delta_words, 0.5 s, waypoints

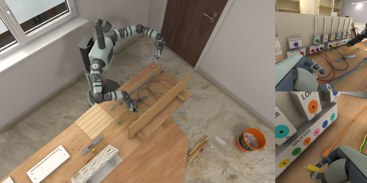R 89 1819 790, 82 57 8, -31 55 -77, 3, tips 13 28 105, 14 49 105, 6 38 53, -8 36 48. L 248 1693 1305, -68 62 -40, -51 -1 86, 15, tips 12 -20 104, 13 -59 105, 6 -36 62, -8 -34 55. Base. Camera 1892, 4 88 48, 100 -5 0

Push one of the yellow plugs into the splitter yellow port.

R right 62 down 16 away 11 tipaway 14 cw 26 tipleft 1 close 3t502507498i501492497m500500500r500499501 L left 1 ccw 1 open 1t500500500i500500500m500500499r500500500 B500500500
